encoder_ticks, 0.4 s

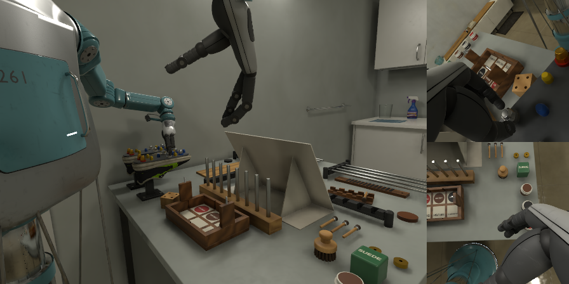R joints 84 18 -70 82 -84 95 -115, 413 -5 423, -72 23 -65, 69 19 -70, 96, tips 15 -12 123, 21 106 124, 4 106 125. L joints -43 54 47 71 103 -90 -108, 150 602 189, 0 0 -100, -48 88 0, 11, tips 15 -28 124, 17 -65 125, 6 -43 70. Torso joints 477. Base. Camera 482 -394 416, -13 97 -18, 99 13 -4
3000,2248,1256,2977,1090,3130,736,96,15,-12,123,21,106,124,4,106,125,1564,2660,2581,2857,3218,1028,816,11,15,-28,124,17,-65,125,6,-43,70,477,0,0,2048

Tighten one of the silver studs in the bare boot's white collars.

2999,2249,1256,2976,1090,3130,735,96,15,-12,123,21,106,124,4,106,125,1489,2438,2728,3124,3060,1298,1383,12,15,-28,124,15,-66,125,6,-44,74,478,0,0,2048
